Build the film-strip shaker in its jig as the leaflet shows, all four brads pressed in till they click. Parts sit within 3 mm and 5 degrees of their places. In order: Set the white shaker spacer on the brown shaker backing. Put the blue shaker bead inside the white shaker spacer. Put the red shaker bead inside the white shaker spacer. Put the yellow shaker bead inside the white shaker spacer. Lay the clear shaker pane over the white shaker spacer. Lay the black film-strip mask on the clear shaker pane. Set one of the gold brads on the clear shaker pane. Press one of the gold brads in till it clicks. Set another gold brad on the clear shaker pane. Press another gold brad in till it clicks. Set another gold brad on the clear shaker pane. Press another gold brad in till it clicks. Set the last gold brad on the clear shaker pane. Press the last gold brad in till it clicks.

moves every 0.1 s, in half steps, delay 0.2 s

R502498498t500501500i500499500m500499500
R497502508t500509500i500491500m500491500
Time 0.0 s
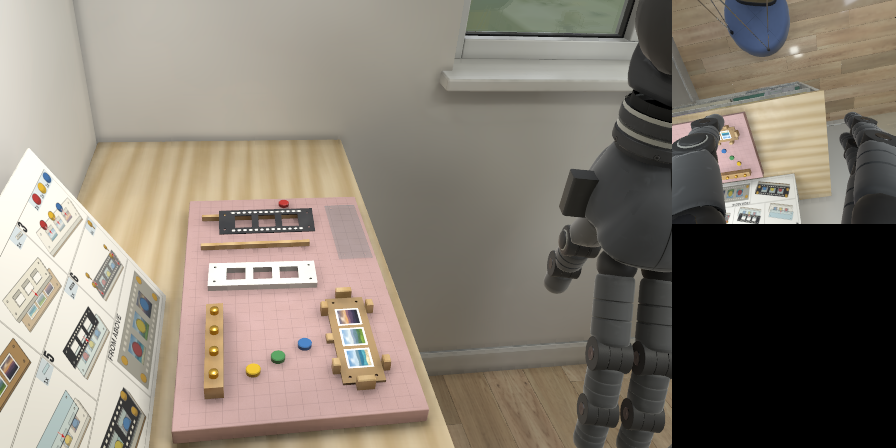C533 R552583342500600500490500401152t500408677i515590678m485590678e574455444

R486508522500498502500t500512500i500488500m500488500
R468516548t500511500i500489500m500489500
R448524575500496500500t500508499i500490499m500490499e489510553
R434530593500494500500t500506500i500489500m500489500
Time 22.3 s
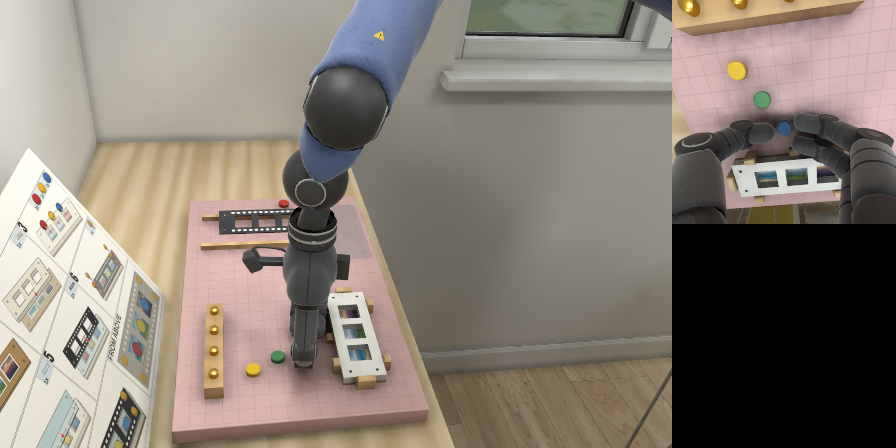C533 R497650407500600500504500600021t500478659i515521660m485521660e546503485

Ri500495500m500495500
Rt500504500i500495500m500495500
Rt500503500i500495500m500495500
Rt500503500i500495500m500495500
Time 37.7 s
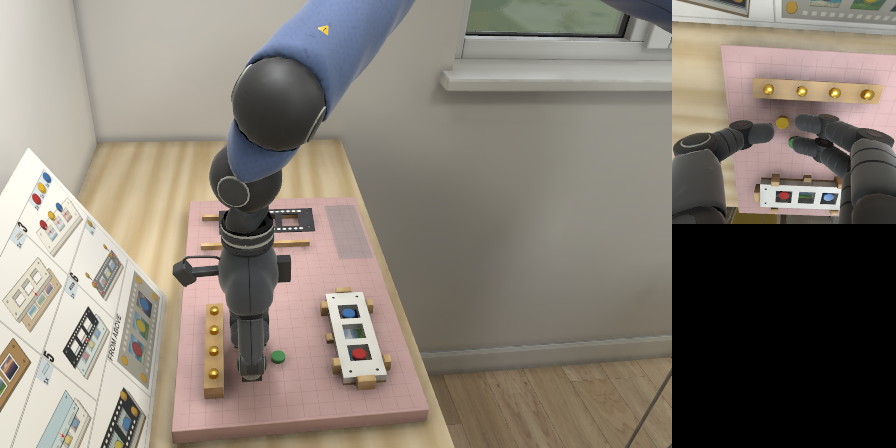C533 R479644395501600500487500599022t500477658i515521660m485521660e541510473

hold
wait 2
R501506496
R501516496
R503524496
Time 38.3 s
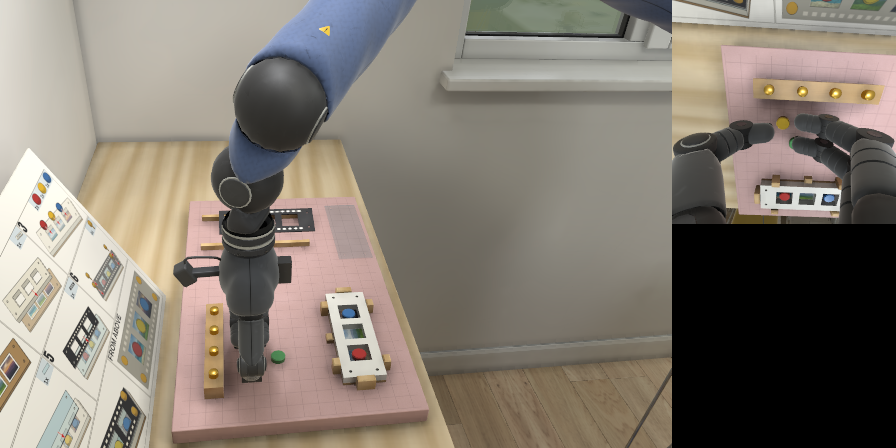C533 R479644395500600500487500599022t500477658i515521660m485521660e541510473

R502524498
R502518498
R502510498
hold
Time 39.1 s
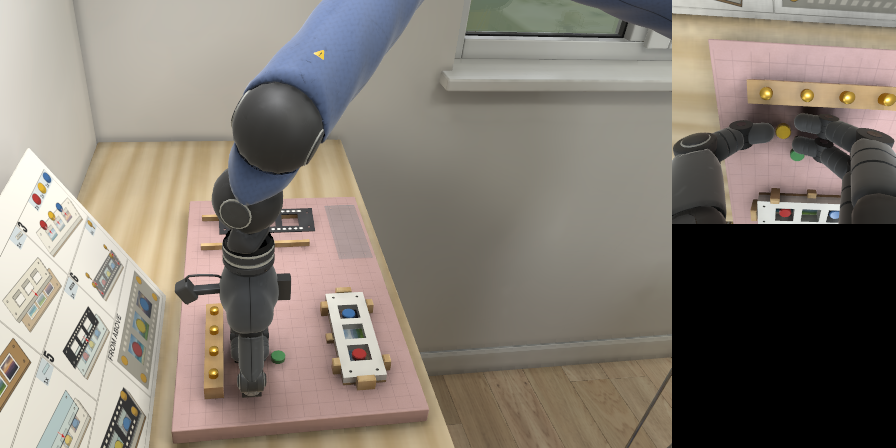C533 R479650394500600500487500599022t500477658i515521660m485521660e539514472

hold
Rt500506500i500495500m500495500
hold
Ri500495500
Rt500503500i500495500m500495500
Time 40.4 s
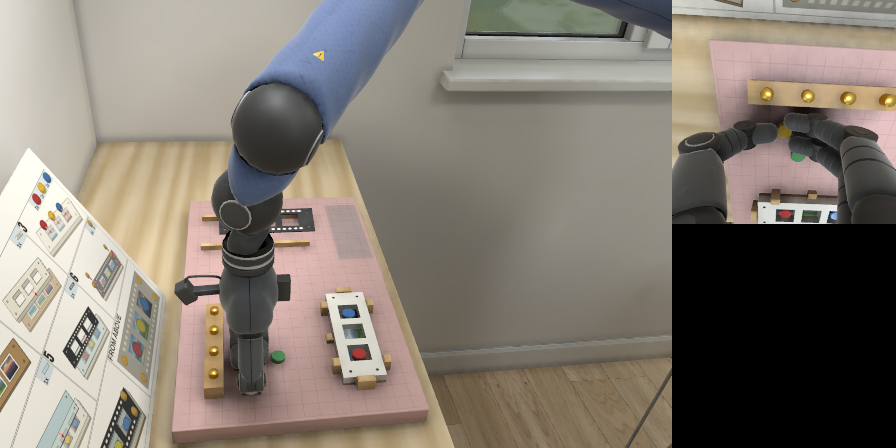C533 R479651394500600500487500599008t500482658i515509660m485516660e539514472

Rt500501500i500499500m500499500
Rt500503497i500498498m500497497
Rt500504496i500497497m500496496
Rt500503497i500498498m500497497
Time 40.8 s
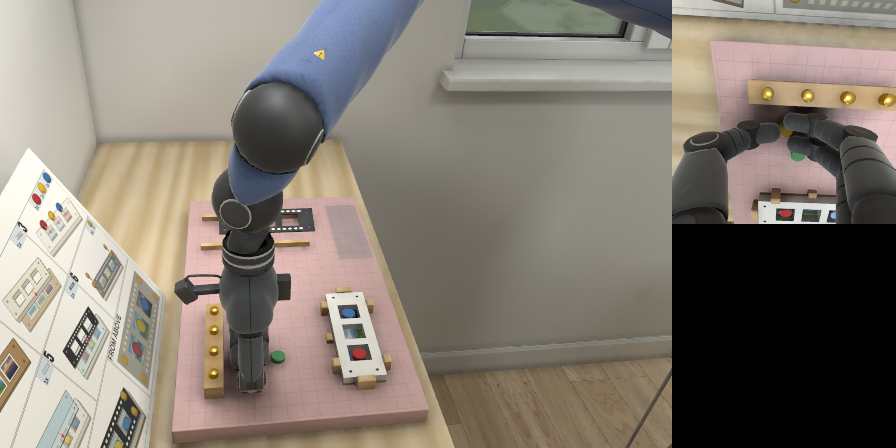C533 R479650394500600500487500599005t500484659i515509660m485515661e539514472

R502492498t500505498i500497499m500495498
R502486498i500498500
R502476498m500494498
R504468499
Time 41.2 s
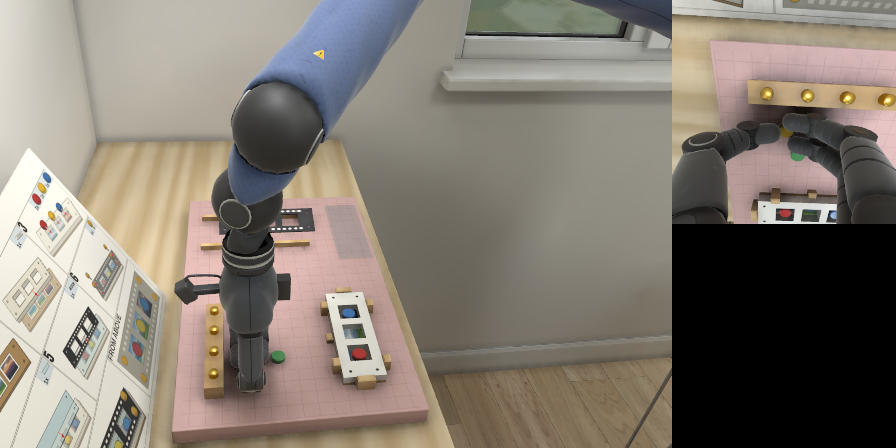C533 R479650394500600500487500599004t500485658i515507659m485515660e539514472

R521462507
R547460522
R570466533e525466557
R587482540500498500500t500505497m500493496
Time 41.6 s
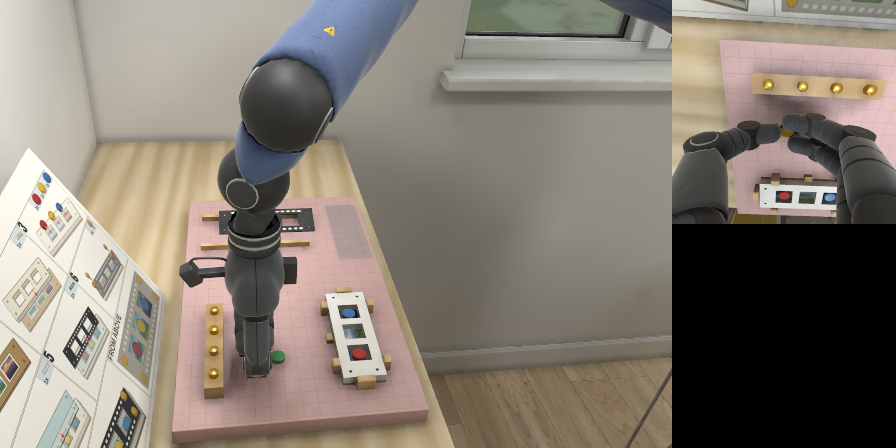C533 R482643396500600500487500599004t500485659i515507659m485515661e541510474

R594496543m500492496
R594500543t500506496i500498499
R587504540
R574510534
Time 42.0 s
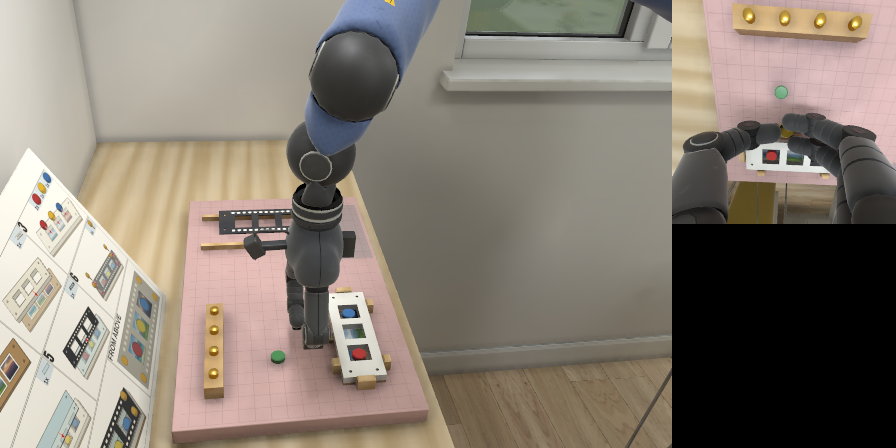C533 R500640405499600500486500599003t500485659i515507659m485515661e547503488

R551516522i500499500
R529520511
R512514504
R504506499e498502498
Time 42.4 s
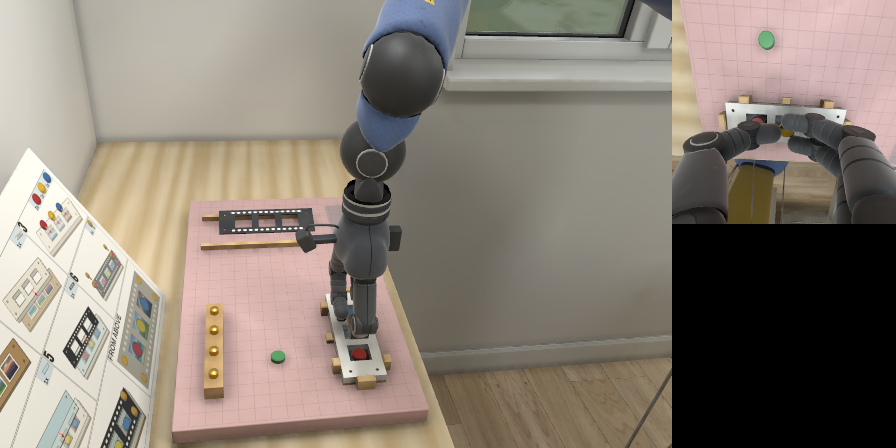C533 R513643412499600500486500599003t500485658i515506659m485516661e550503499

hold
hold
R502496498
Rm500491495
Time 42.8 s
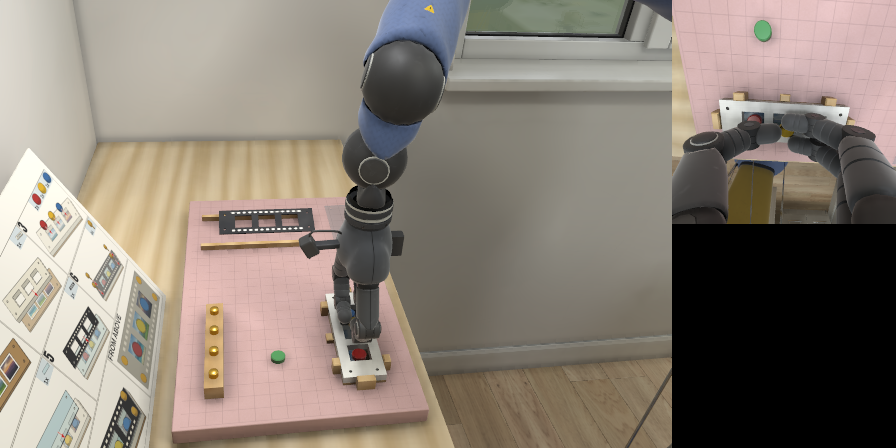C533 R514645412500600500486500599003t500485658i515506659m485516661e550504499

hold
hold
R499502494
R497508493
R499510494
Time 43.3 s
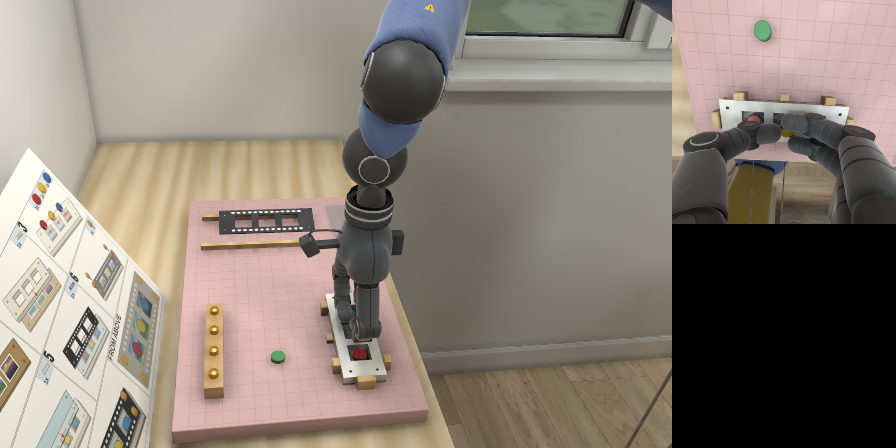C533 R514645412500600500486500599003t500485658i515506659m485516661e550504499

R501508496i500501501
R502504498
hold
hold
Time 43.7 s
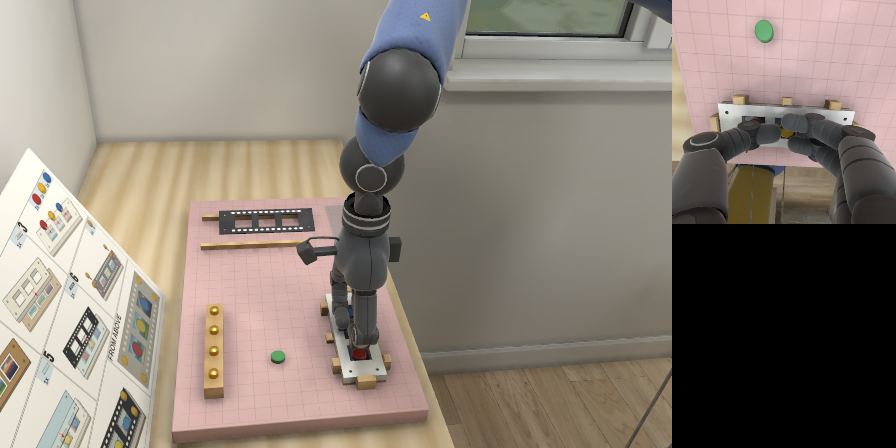C533 R513647411500600500486500599003t500485658i515506659m485516661e549505498

hold
Rt500503498m500495497
R502500498t500499500i500499500m500499500
Rt500498500i500502500m500502500
R502494498t500497500i500503500m500503500
R502478498t500496500i500505500m500505500
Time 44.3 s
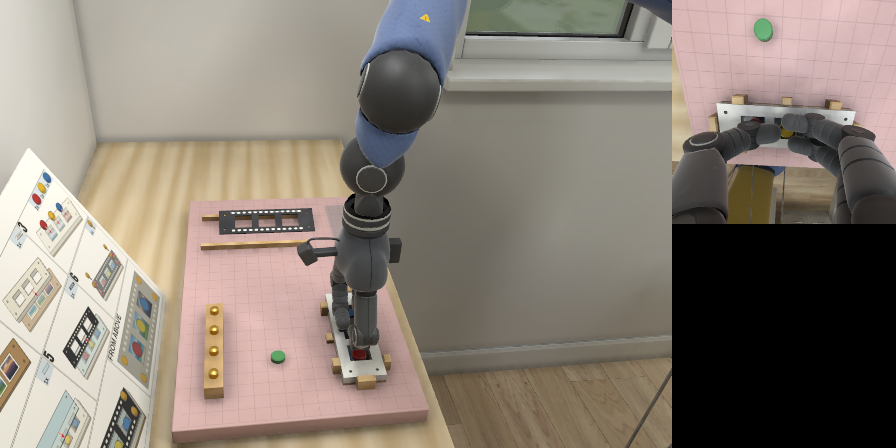C533 R514647412500600500486500599003t500485658i515506659m485516661e549506499

R503464496t500493500i500513500m500507499
R503452496t500495500i500512501m500503499
R500448498
R502458498
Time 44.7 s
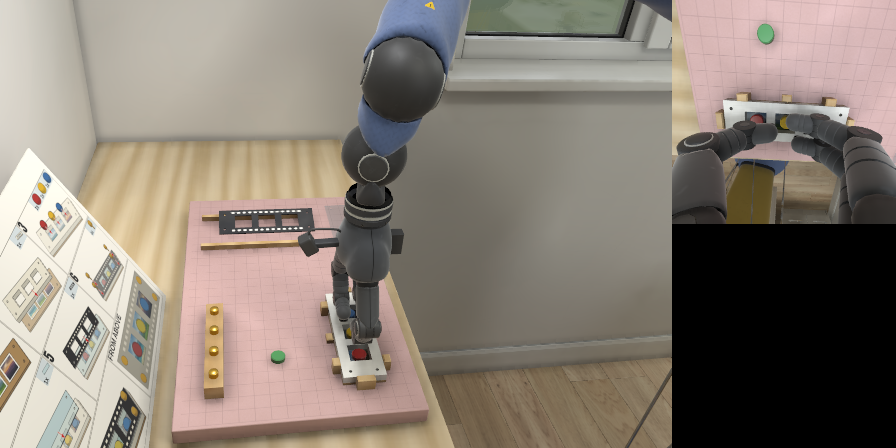C533 R514642411500600500486500599016t500479658i515514659m485521661e550503499

R502474498
Ri500501500
hold
R503498496
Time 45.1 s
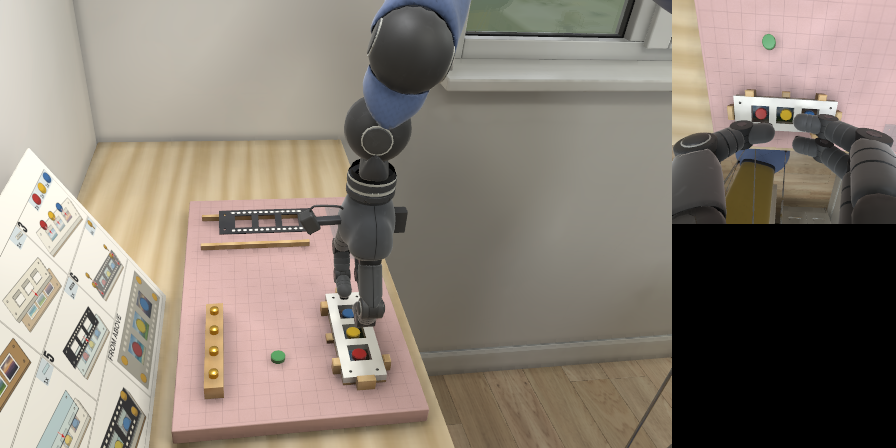C533 R514635412500600500486500599021t500477658i515520660m485521660e553499500

hold
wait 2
Rt500497503i500503503m500502503
Rt500486512i500517513m500517513
Rt500460521i500543520m500542520
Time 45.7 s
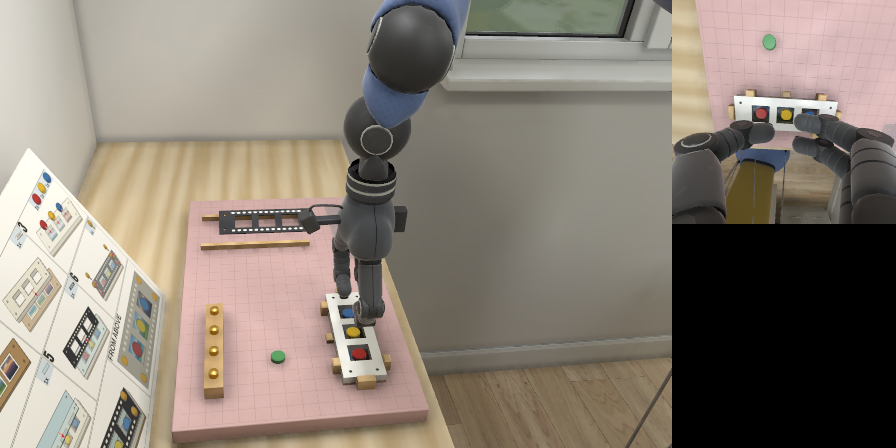C533 R514635411500600500486500599021t500477658i515521660m485521660e553498500

Rt500443516i500557515m500557515
Rt500451507i500551505m500551505
Rm500530498
Rt500485497i500514498m500514498
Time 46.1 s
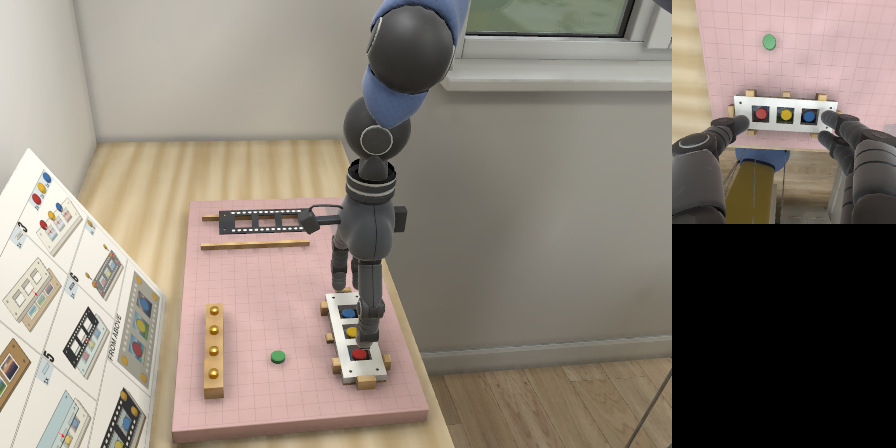C533 R514635411500600500486500599115t500431680i515569681m485569681e553498500

Rt500492498i500505499m500505499
hold
hold
R500498510500508500500t500509500i500492500m500491500
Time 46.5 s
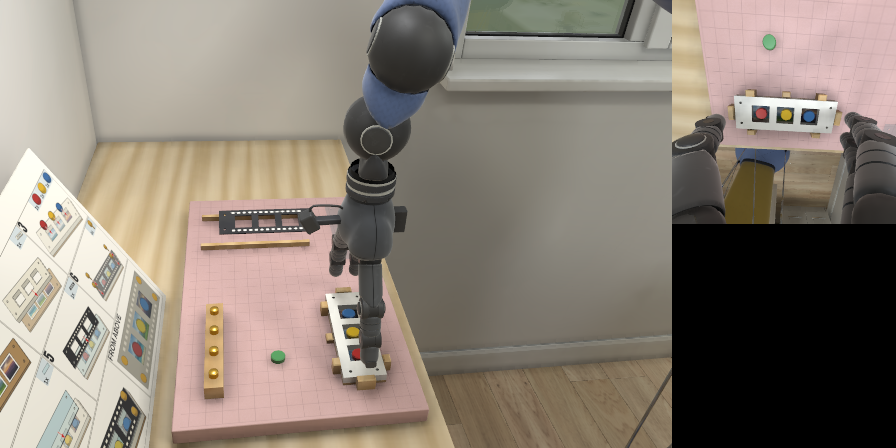C533 R514635411500600500486500599152t500409677i515590678m485591679e553498500

R502498525500518500500t500512500i500488500m500488500
R503498547500530500500t500511499i500489499m500490499e515506543
R504496565500542500500t500508499i500490499m500491499e523508558
R504496576500550500500t500507499i500489499m500490499e529514572
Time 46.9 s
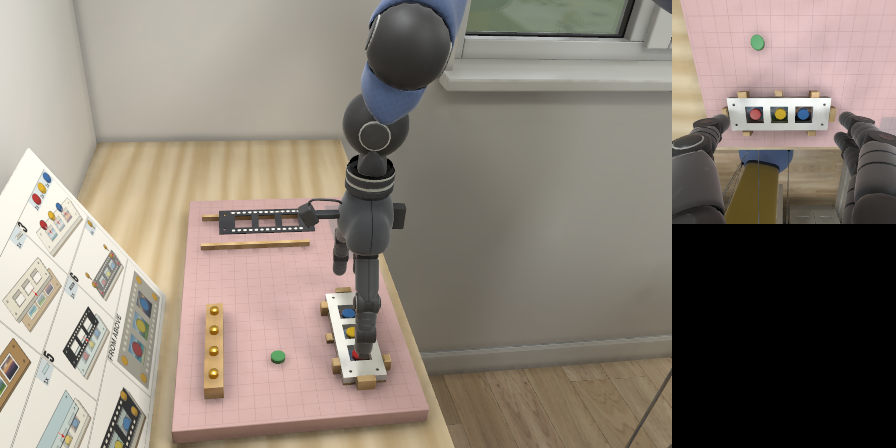C533 R514635415500600500495500600140t500418677i515581679m485580679e554499503

R503498582500552500500t500507500i500488500m500489500e531518572
R503498582500552500500t500506500i500488500m500489500e534518568
R503498580502552500500t500507500i500487500m500488500e534516566
R503498580502554500500t500507500i500487500m500488500e534518564
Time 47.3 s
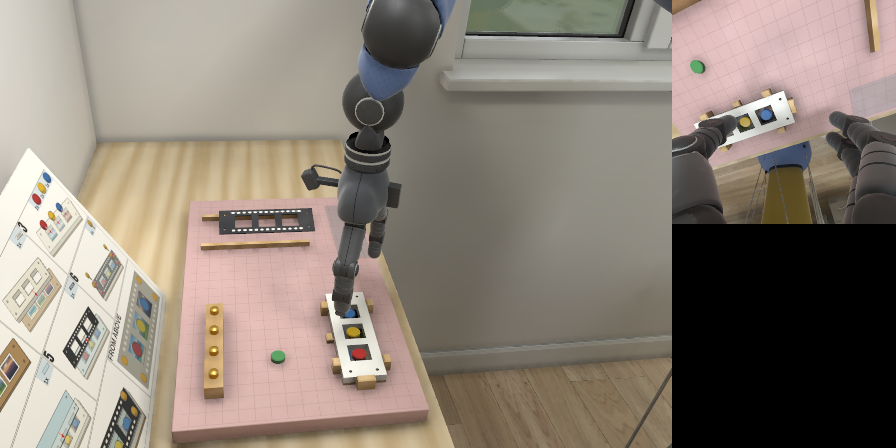C533 R514635432500600499532501595119t500427677i515567678m485569678e560501517

R501496579500554500500t500508500i500487500m500488500e537518563
R501498579500552500500t500508500i500487500m500488500e539518561
R503498580500552500500t500509500i500488500m500488500
R503496580502552500500t500509500i500488500m500488500
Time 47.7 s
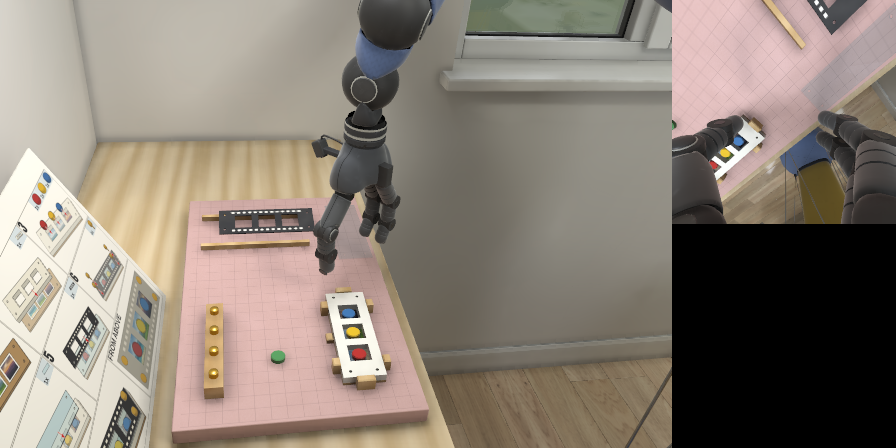C533 R514635450500600499567501575096t500435677i515552678m485555678e568504532

R503498580502552500500t500510500i500488500m500488500
R503500580500552500500t500510500i500489500m500488500e541516547
R504506578500550500500t500512500i500495500m500490500e541520547
R502518563502542500500t500512500i500496500m500495500
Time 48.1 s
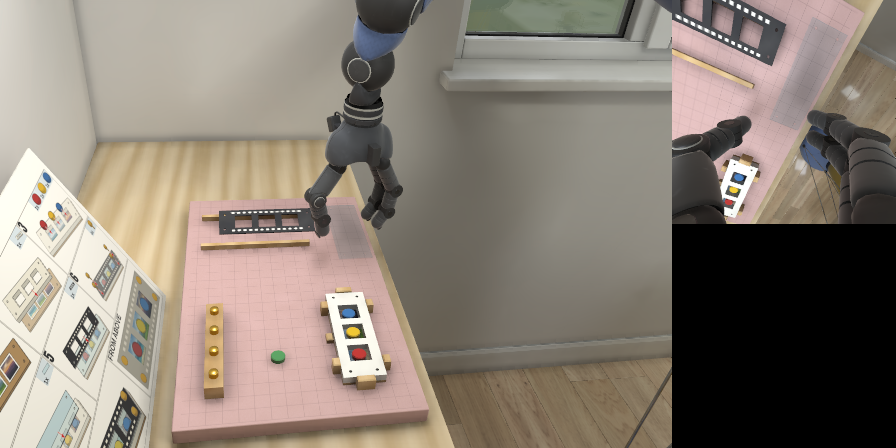C533 R514635468499600500590501543070t500447677i515538678m485540678e577508544

R503530547502532500500t500512500m500496500
R500528524500518500500i500500501m500499500
R501520508500506500500t500502499i500496499m500496499
R502508500t500503500i500499500m500499500
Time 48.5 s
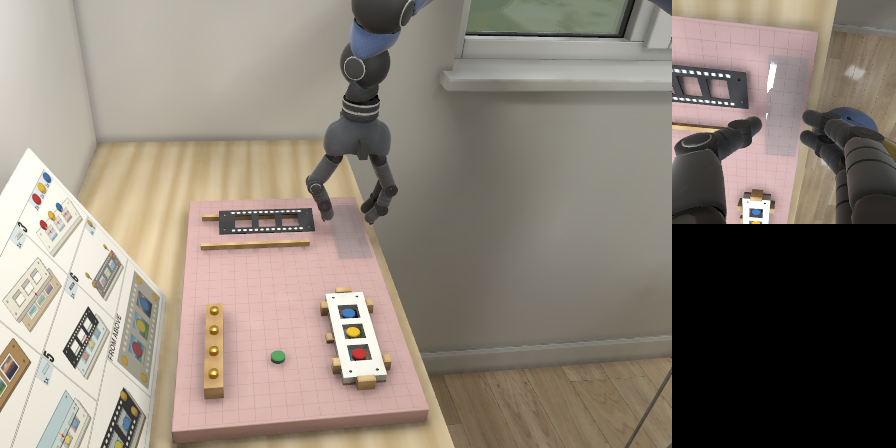C533 R514640481500600500599500516050t500461677i515533678m485533678e584513553

R502500498502500500500t500502500i500498500m500498500
Rt500506499i500497499m500497499
R503498496t500501500i500499500m500501500
Rt500504499i500497499m500498499
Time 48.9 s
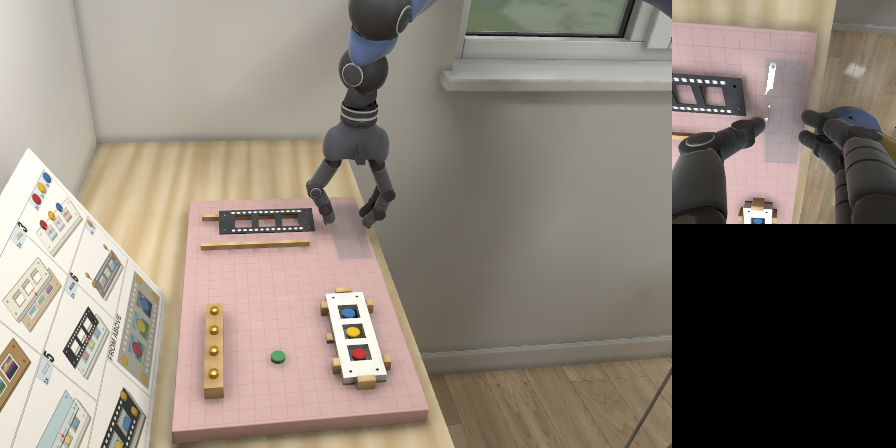C533 R514642481500600500599500515045t500464676i515531678m485531678e584515554

Rt500500501i500502501m500502501
hold
hold
Ri500501500
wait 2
R502502498
R502508500
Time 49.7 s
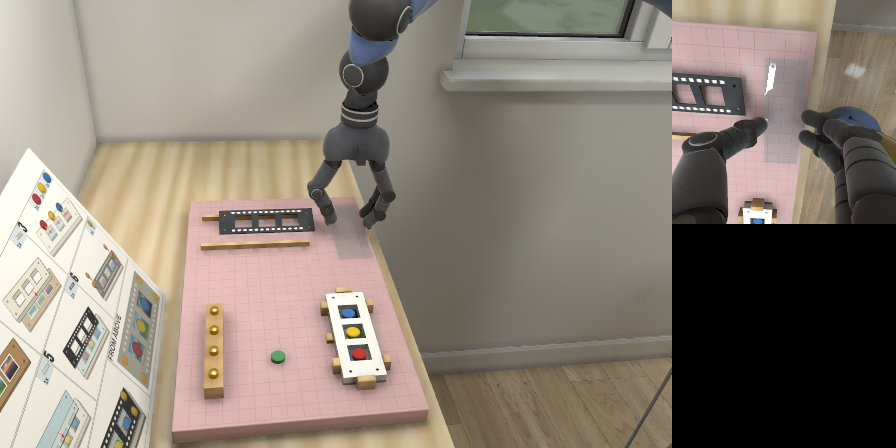C533 R514643481500600500599500515043t500466677i515532678m485532678e584515554

R502512500
R502514498
R502510498
R500504498
